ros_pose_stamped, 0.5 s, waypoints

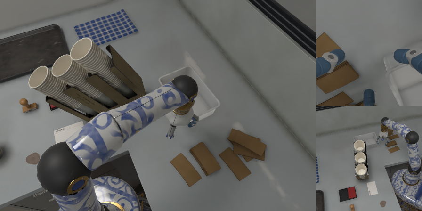R 449 -138 131, 7 4 -100, 99 -14 6, 75, tips 0 -45 147, 40 23 147, -40 23 146. Base. Camera 114 -208 831, 48 20 -86, 35 -94 -3
pose: {position: {x: 0.4491, y: -0.1382, z: 0.1309}, orientation: {x: 0.755, y: 0.654, z: 0.037, w: 0.009}}
gripper: {position: 0.0755}
thumb: {thumb_x: 0.0000, thumb_y: -0.0455, thumb_z: 0.1466}
index: {index_x: 0.0399, index_y: 0.0231, index_z: 0.1465}
middle: {middle_x: -0.0397, middle_y: 0.0226, middle_z: 0.1464}
base: {forward: 0.0000, left: 0.0000, turn_left: 0.000}

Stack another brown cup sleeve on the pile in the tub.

pose: {position: {x: 0.3478, y: -0.1649, z: 0.0803}, orientation: {x: 0.875, y: 0.483, z: -0.003, w: 0.000}}
gripper: {position: 0.0749}
thumb: {thumb_x: 0.0000, thumb_y: -0.0455, thumb_z: 0.1467}
index: {index_x: 0.0389, index_y: 0.0231, index_z: 0.1465}
middle: {middle_x: -0.0397, middle_y: 0.0233, middle_z: 0.1463}
